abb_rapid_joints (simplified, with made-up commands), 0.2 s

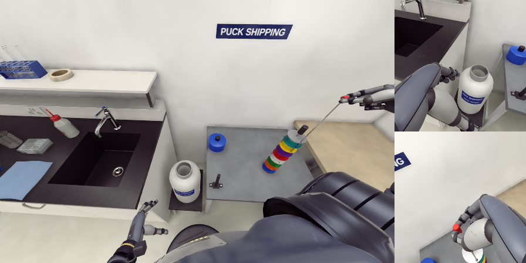R joints -23 44 89 115 71 -91 55, 289 -625 1037, 73 33 -60, 40 -92 -2, 2, tips 15 34 124, 16 58 126, 6 45 62, -10 43 56, -22 42 51. L joints -44 25 -21 134 -1 -33 59, 262 80 672, 11 -63 -77, -98 -18 0, 96, tips 15 12 123, 21 -106 124, 4 -106 125, -13 -107 122, -28 -104 102. Torso joints 888. Base. Head -21 49. Camera 123 -28 1297, 61 -24 -75, -36 -93 0
T_ROB_R: MoveAbsJ [-23.1,44.5,89.4,115.4,71.2,-90.7,55.2], v10, fine, tool0;
T_ROB_R: g_MoveTo 2.5;
T_ROB_R: Set_thumb [15.2,33.8,124.0];
T_ROB_R: Set_index [16.0,57.5,125.8];
T_ROB_R: Set_middle [6.4,45.1,62.4];
T_ROB_R: Set_ring [-9.9,42.7,56.0];
T_ROB_R: Set_little [-21.9,41.9,50.6];
T_ROB_L: MoveAbsJ [-43.8,25.5,-21.3,134.4,-1.4,-33.0,58.7], v10, fine, tool0;
T_ROB_L: g_MoveTo 96.0;
T_ROB_L: Set_thumb [15.0,12.0,123.1];
T_ROB_L: Set_index [21.1,-105.7,124.2];
T_ROB_L: Set_middle [4.0,-106.2,125.3];
T_ROB_L: Set_ring [-12.5,-106.9,121.5];
T_ROB_L: Set_little [-28.2,-104.4,102.2];
Set_torso [888.2];
Set_base [0.0,0.0,0.0];
Set_head [-21.1,48.9];

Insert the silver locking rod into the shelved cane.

T_ROB_R: MoveAbsJ [-22.5,38.2,86.3,116.4,69.4,-87.0,50.9], v300, fine, tool0;
T_ROB_R: g_MoveTo 0.0;
T_ROB_R: Set_thumb [16.8,45.4,120.2];
T_ROB_R: Set_index [17.5,45.6,121.9];
T_ROB_R: Set_middle [6.3,45.1,62.4];
T_ROB_R: Set_ring [-10.0,42.9,56.0];
T_ROB_R: Set_little [-21.6,41.9,50.5];
T_ROB_L: MoveAbsJ [-43.7,25.5,-21.3,134.3,-1.3,-33.0,58.7], v10, fine, tool0;
Set_base [-0.2,0.0,0.0];
